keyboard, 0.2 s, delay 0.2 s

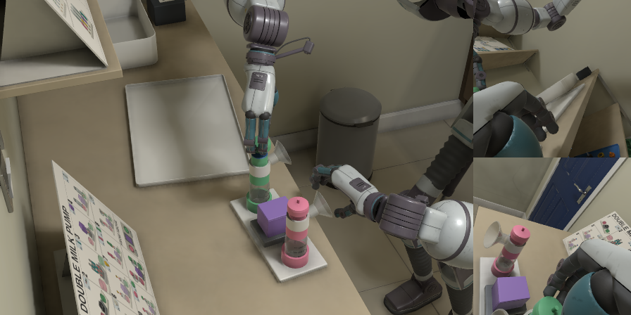R 41 999 1277, -1 100 -1, -26 -1 -96, 35, tips 21 30 153, 33 85 155, 9 85 155. L 209 1173 1273, -36 81 45, 52 58 -63, 62, tips 22 -16 153, 34 -99 155, 9 -99 155. Base. Camera 1213, -1 64 77, 100 1 0

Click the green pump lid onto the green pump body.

R> x14 thumb 0 -1 1 index 1 0 0 L> x1
